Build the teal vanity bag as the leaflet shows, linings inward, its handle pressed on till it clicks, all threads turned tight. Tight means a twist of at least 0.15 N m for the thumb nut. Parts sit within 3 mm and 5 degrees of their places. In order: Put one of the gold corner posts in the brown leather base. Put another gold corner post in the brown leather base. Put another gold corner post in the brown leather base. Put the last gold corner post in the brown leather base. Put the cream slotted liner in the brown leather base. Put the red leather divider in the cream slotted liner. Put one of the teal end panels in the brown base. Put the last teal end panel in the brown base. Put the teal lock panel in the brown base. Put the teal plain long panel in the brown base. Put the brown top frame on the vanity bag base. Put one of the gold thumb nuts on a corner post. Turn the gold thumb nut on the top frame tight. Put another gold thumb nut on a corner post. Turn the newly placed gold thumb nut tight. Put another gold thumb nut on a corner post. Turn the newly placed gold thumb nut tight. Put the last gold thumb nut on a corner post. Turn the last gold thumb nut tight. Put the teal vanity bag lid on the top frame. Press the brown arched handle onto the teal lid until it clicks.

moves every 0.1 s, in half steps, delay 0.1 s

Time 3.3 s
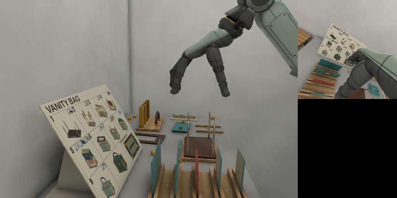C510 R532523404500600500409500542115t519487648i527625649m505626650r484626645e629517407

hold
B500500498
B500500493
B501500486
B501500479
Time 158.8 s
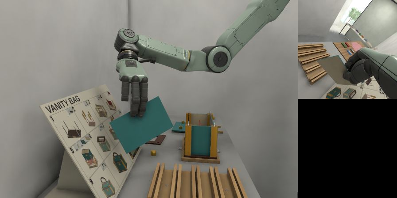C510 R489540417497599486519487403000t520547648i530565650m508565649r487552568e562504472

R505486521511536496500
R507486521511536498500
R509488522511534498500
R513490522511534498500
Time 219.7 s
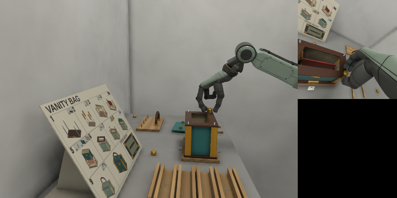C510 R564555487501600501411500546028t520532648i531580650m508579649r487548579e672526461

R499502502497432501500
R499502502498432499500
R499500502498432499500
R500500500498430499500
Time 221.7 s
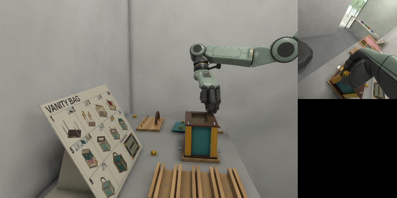C510 R563555487500600500510500400027t520533648i531579650m508579649r487548579e635495484

Ri500495500
Rt500504500i500496500m500496500
Rt500503500i500496500m500496500
Rt500499500i500495500m500496500
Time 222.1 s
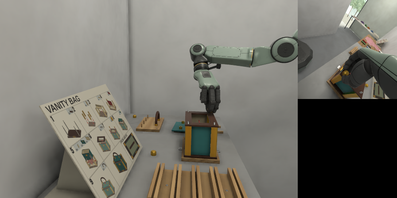C510 R563555487500600500509500400017t520537649i531573650m508574649r487548579e635495484

R500500500m500496500
Ri500495500m500499500
Rt500506499i499499499m500499499
Rt501512497i499497498m500496498r500501497
Rt501515496i498495497m499495497r500500496
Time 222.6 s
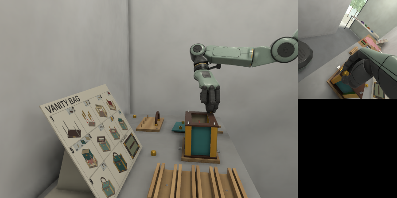C510 R563555487500600500510500400015t520537648i531570650m508572649r487548579e635495484

Rt501510497i499495498m499496498
R500498500500508500500t501509498r500500497
R500498500500536500500m500496499r500500497
R500498500500560500500r500500497
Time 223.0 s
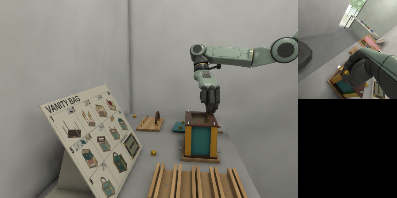C510 R563555487500600500507500400013t519539648i531570649m507571649r487548575e635496484

R500498500499570502500t501510498i499494499r500501497
R500500500499576502500t501512497i499494498m500495498r500501497
R500500500500580500500t501513496i498492497m500494497r500501497
R500500500500580500500t501514496m500493497r500501497
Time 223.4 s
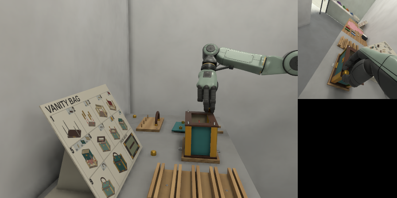C510 R563555487500600500457500410012t519539648i531570650m508571649r487549571e649509481

R498500499500578500500
R498498499500576500500r500501498
R500498500501574503500
R500500500501574503500
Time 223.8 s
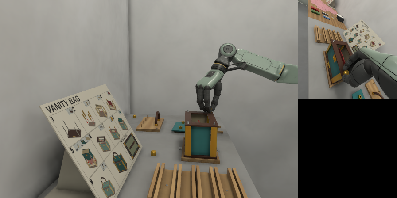C510 R563555487501600500410501457012t519539648i531570649m508571649r487550568e666522472

R500500500500572500500
R500498500500570500500
R498498499502568501500
R498498499502568501500
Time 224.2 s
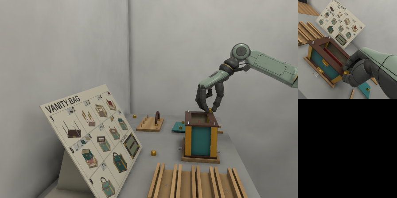C510 R564555487500600499401500511012t519539648i531570649m508571649r487551567e672526464

R500498500500568500500
R500500500500566500500
R499498502500568500500
R499498502501570498500
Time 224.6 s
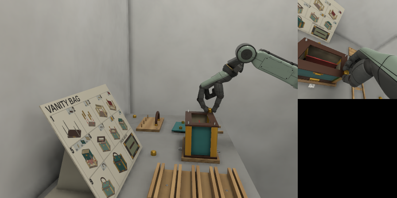C510 R563555487500600499415500553012t519539648i530570649m508571649r487551567e672526461

R500498500501572498500
R500498500501576498500
R500498500501578498500
R500498500501580498500
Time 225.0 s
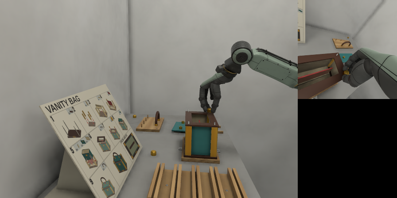C510 R563555487499600500457500590012t519539648i530570649m508571649r487551567e663522457

R500498500500582500500
R500498500498582499500
R500498500499560497500
R500496500499526497500
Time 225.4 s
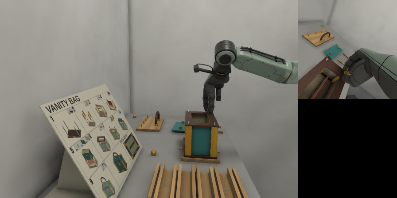C510 R563555487499600500523500597012t518539648i530570649m508571649r487551567e645511455

hold
R503498499t503512497i499495499m500494498r500501500
Rt503509497i499496499m500496498
hold
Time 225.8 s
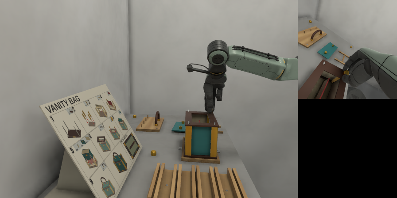C510 R563555487499600500529500596012t519539648i531570650m508571649r487551567e644510455

Rt501506498i499497499m500497498
R500498500500498500500t500502500i500499500m500499500
R500498500500496500500t499500500i500501500m500500501
R500498500500494500500t500499500m500501500
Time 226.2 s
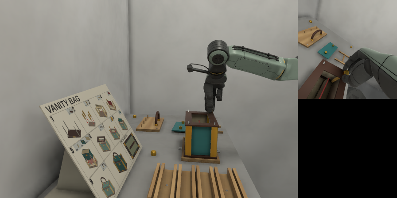C510 R563555487499600500528500596014t519538648i531571650m508572650r487552567e644511455

R500500500500492500500
R500500500500488500500t500499500i500501500m500501499
R500500500500480500500t500497500i500503500m500503500
R500500500500456500500t500494500i500507500m500507500r500498504
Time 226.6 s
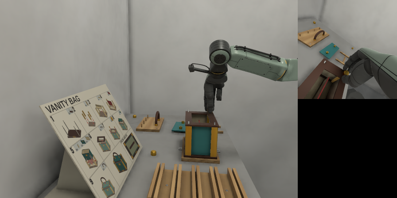C510 R563555487500600500522500598016t519537648i531572650m508573650r487552567e646512455

R502500501500430500500t500496500m500507500r500497507
R503500499500420500500t501499500m500504500r500498509
R503500499500420500500m500501500r500499507
R502500501499422502500m500499500r500500505
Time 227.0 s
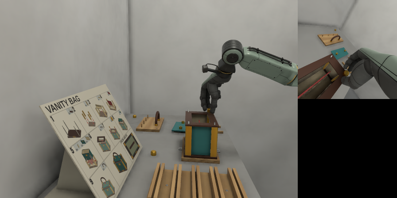C510 R563555487500600500476501597028t519533648i531579650m508580650r487549574e658519456

R499502502499426502500
R499502502499428502500r500500502
R500500500499430502500
R502500501499432502500
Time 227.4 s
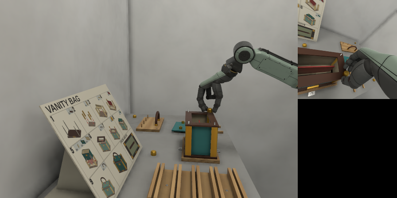C510 R563555487501600500422501562027t520533648i531579650m508579650r487549579e671525460

R502500501499432502500
R500502500499432502500
R499500502498432499500
R499500502498432499500
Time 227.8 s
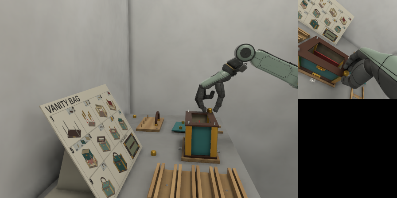C510 R563555487500600501401500515027t520533648i531579650m508579650r487549580e671525465

R500500500497430501500
R502500501498428499500
R501500503498428499500
R499500502498426499500
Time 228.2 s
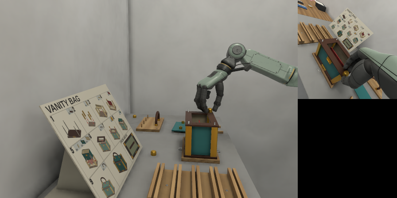C510 R563555487500600501405500468027t520533648i531579650m508579650r487549580e667523471

R500500500498422499500
R500500500498420499500
R500500500499420497500
R500498500499420497500
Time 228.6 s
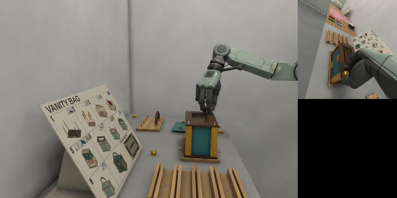C510 R563555487499600500440500420027t520533648i531579650m508579650r487549580e655514479

R500498500499422497500
R500498500500428500500
R501498498500438500500
R501498498501466498500
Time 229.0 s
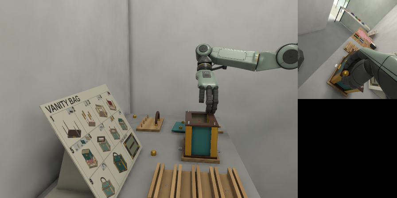C510 R563555487499600500500500400027t520533648i531579650m508579650r487549580e636497484

hold
hold
Rt500501500i500498500m500498500
Rt500504500i500495500m500495500
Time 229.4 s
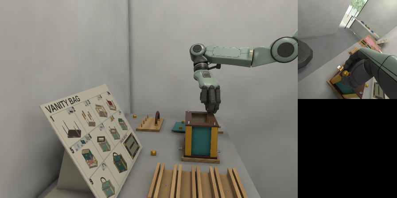C510 R563555487500600500510500400027t520533648i531579650m508579650r487549580e635495484

hold
R500500500t500504500i500495500m500495500
Rt500498500i500495500m500495500
Ri500495500m500495500
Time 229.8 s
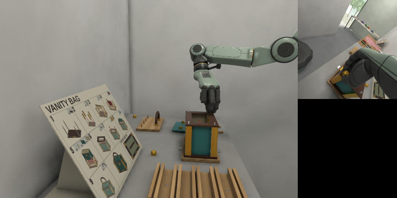C510 R563555487500600500509500400019t520536649i531574650m508574650r487549580e635495484

Ri500495500m500495500
Rt500501500i500499500m500499500
Rt500507499i499497499m500498499r500500499
Rt501514497i499494497m500495497r500500496
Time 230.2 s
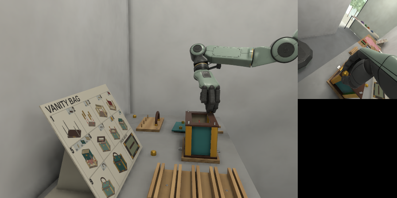C510 R563555487500600500509500400017t520534649i531570650m508570650r487549580e635495484

R499500502500508500500t501517496i498492497m499493497
R500500500500536500500t501515496m499493497r500500496
R500500500500560500500t501515496i498491498m499492497r500500497
R500498500499570502500i499491497r500500497
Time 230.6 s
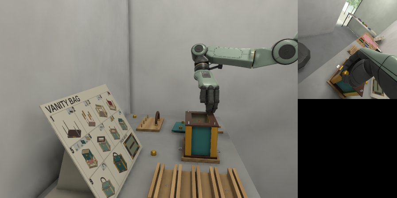C510 R563555487501600501491501400012t519538648i530569650m507569649r487549575e641502483

R500500500499576502500r500500497
R500500500500580500500t503515496r500501497
R500500500500580500500
R501500498499578502500r500501497
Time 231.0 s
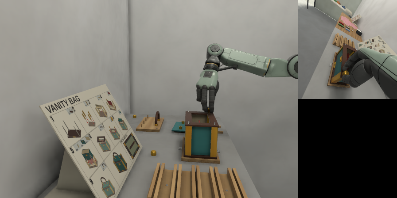C510 R563555487501600500443501418011t518538648i531568650m507568649r487549572e653513480

R501498498499576502500
R501500498500576500500
R500500500502574501500m500494497r500501498
R501500498502572501500
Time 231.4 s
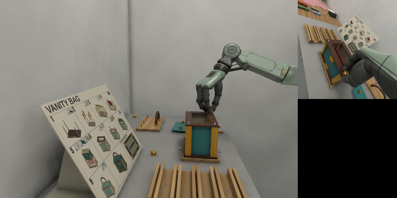C510 R563555487500600499404500471011t519538648i532568650m507568649r487550569e668523469

R501500498500568500500
R498500499501566498500
R498498499503568499500
R498498499502568501500
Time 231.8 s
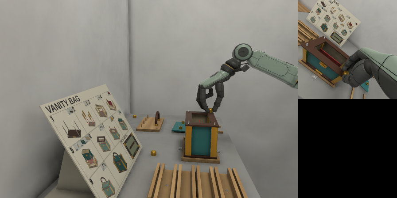C510 R564555487500600499401500517011t519538648i532568650m508568649r487551567e672526465

R499500497500568500500
R499498497501568498500
R498498499501570498500
R498500499501572498500
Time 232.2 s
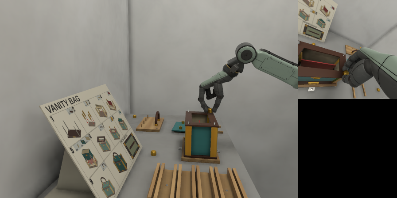C510 R564555487499600499423500564011t519538648i532568650m508569649r487551567e671525460

R498498499502576496500
R498498499502578496500
R498498499501580498500t504515495i497491497r500501500
R499498497501582498500
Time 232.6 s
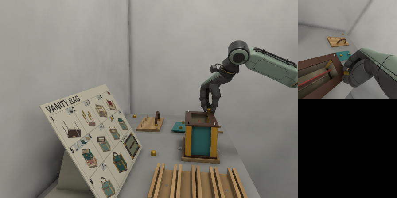C510 R563555487499600499478500598011t518538648i532568650m508569649r487551567e656519455

R498498499499582497500
R498498499500560496500
R500498500502526496500
hold
